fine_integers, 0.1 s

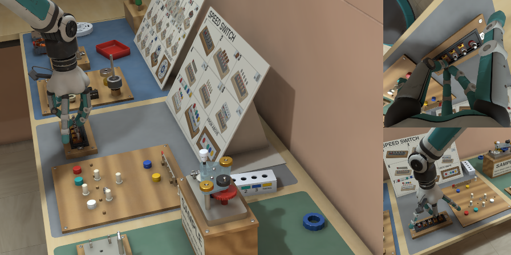R 507 409 871, 0 -1 -100, 100 -8 0, 8, tips 0 -13 147, 103 -33 138, 6 9 147, -8 10 147, -103 -34 138. Camera 335 -1027 1642, 28 82 -50, 93 -35 -6
50673,40915,87056,23109,21247,-131,794,0,-1282,14676,10303,-3306,13776,641,855,14690,-757,983,14701,-10286,-3352,13757

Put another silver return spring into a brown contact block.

50733,40915,87067,23144,21238,0,0,0,-918,14484,10648,-3410,13481,463,557,14514,-567,737,14549,-10277,-3352,13764
